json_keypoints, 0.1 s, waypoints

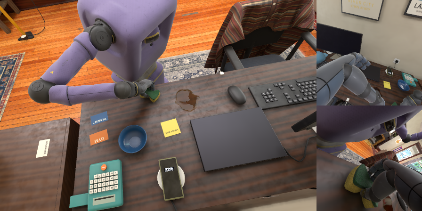R 375 -259 29, 26 18 -95, -14 98 15, 27, tips 16 19 106, 26 62 107, 7 62 107. L 496 39 453, -20 -75 -64, -98 21 6, 83, tips 17 11 104, 26 -92 107, 7 -92 107. Camera 737 -581 713, -35 36 -87, 81 58 -9
{"right": {"points": [343.4, -280.6, 142.6, 377.9, -282.5, 25.2, 371.3, -236.0, 32.2], "thumb": [16.2, 18.8, 105.9], "index": [26.3, 61.8, 106.7], "middle": [7.2, 61.8, 106.7]}, "left": {"points": [519.8, 128.6, 529.0, 445.8, 49.9, 455.8, 545.9, 28.2, 449.8], "thumb": [16.7, 10.8, 104.2], "index": [26.3, -91.7, 106.6], "middle": [7.2, -91.7, 106.6]}}

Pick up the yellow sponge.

{"right": {"points": [354.6, -277.5, 157.4, 388.4, -274.3, 40.8, 383.3, -238.3, 46.1], "thumb": [17.4, 22.6, 105.1], "index": [26.3, 57.8, 105.7], "middle": [7.2, 58.8, 105.7]}, "left": {"points": [520.4, 129.0, 529.2, 446.3, 50.2, 456.1, 546.4, 28.5, 450.0]}}
